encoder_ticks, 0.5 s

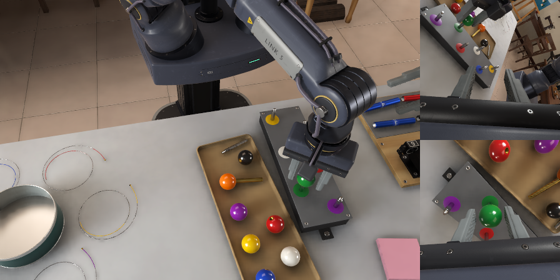R joints -26 62 -20 51 -2 74 63, 617 -51 83, -1 -1 -100, -74 -68 1, 45. L joints 27 57 41 52 10 94 -48, 570 154 186, -23 -88 -42, -68 -16 72, 45. Torso joints 428. Camera 870 -350 664, -56 22 -80, 37 93 0
1749,2752,1815,2631,2028,2893,2768,45,2361,2702,2510,2639,2165,3113,1496,45,428

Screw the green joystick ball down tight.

1806,2743,1957,2623,1900,2909,2090,45,2360,2702,2510,2639,2165,3113,1496,45,428
